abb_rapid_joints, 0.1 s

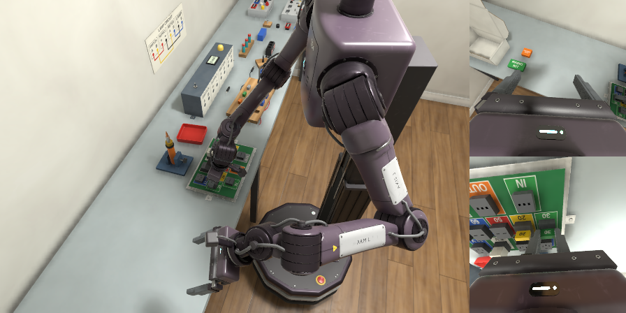R joints 23 9 -64 75 -27 -72 104, 426 23 48, 28 -8 -96, 27 96 -1, 28. L joints -34 25 53 127 -65 -26 -121, 397 456 322, 75 2 -66, 4 -100 1, 110. Torso joints 919. Base. Camera 269 720 1051, 6 -63 -77, -100 -6 -3
T_ROB_R: MoveAbsJ [23.4,9.4,-64.3,75.4,-27.2,-72.3,104.3], vmax, fine, tool0;
T_ROB_R: g_MoveTo 27.7;
T_ROB_L: MoveAbsJ [-34.0,25.1,52.8,126.5,-64.6,-26.3,-120.5], vmax, fine, tool0;
T_ROB_L: g_MoveTo 110.0;
Set_torso [918.7];
Set_base [0.0,0.0,0.0];

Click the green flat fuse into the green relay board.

T_ROB_R: MoveAbsJ [23.4,9.4,-64.3,75.4,-27.2,-72.4,104.3], vmax, fine, tool0;
T_ROB_R: g_MoveTo 38.7;
T_ROB_L: MoveAbsJ [-34.0,25.0,52.8,126.5,-64.6,-26.3,-120.6], vmax, fine, tool0;
Set_base [-0.2,-0.2,0.0];
